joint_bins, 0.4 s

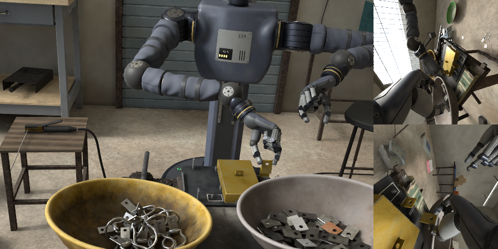R joints 71 14 -85 93 38 -40 -17, 580 137 720, 72 11 -69, -10 99 6, 13, tips 15 27 124, 16 66 125, 6 45 63, -10 41 56, -22 42 51. L joints 106 92 -109 139 65 -32 -37, 463 269 814, 75 15 -64, -20 98 0, 26, tips 16 -18 124, 16 -75 125, 6 -44 74, -10 -40 65, -21 -39 59. Torso joints 465. Base. Camera 1660 26 1296, -90 -10 -42, -14 99 6

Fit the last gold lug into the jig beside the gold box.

117 132 147 129 117 106 171 0 128 128 128 128 128 128 128 128 128 128 129 127 128 128 128 126 127 127 128 124 129 131 8 128 119 126 129 137 126 128 128 127 128 128 127 128 128 127 127 128 128 128
